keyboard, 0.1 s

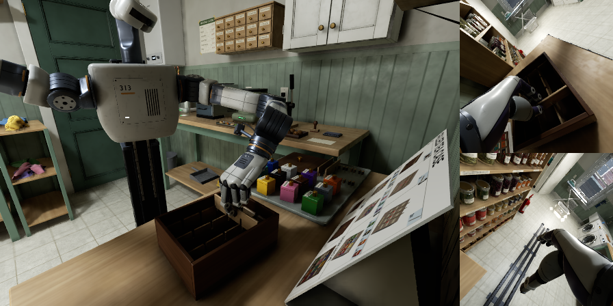R -495 21 318, 0 100 0, -57 0 -82, 96, tips 15 -12 123, 21 106 124, 4 106 125, -13 107 122, -28 104 102. L 7 291 444, -3 100 -4, 77 5 64, 1, tips 16 -38 125, 24 -54 126, 6 -54 126, -10 -42 58, -22 -41 53. Base. Camera 376, 0 32 95, 100 1 0

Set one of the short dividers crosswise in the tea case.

L> f2 x1
